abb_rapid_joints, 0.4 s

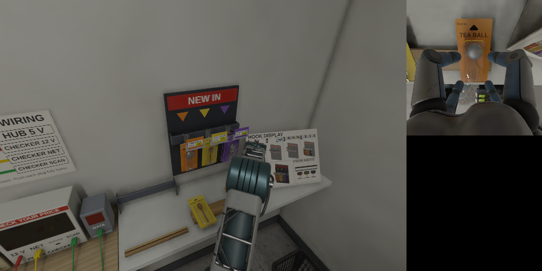R joints -49 69 38 80 -6 59 96, 623 -15 66, 8 3 -100, -34 -94 -6, 82, tips 0 -51 157, 51 0 157, 0 50 157, -51 0 157. Torso joints 581. Base. Camera 30 164 728, 87 1 -50, 1 -100 0
MoveAbsJ [-48.9,68.9,37.8,79.8,-6.5,58.8,95.9], vmax, fine, tool0;
g_MoveTo 82.1;
Set_thumb [0.0,-50.6,157.1];
Set_index [50.5,0.0,157.5];
Set_middle [0.0,50.4,157.4];
Set_ring [-50.6,0.0,157.5];
Set_torso [580.6];
Set_base [0.0,0.0,0.0];

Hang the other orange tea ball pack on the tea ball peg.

MoveAbsJ [-47.2,64.2,42.8,77.1,-0.8,59.7,93.8], vmax, fine, tool0;
Set_thumb [0.0,-50.8,157.2];
Set_index [50.8,0.0,157.5];
Set_middle [0.0,50.3,157.5];
Set_ring [-50.9,0.0,157.5];
Set_base [0.2,0.0,0.0];
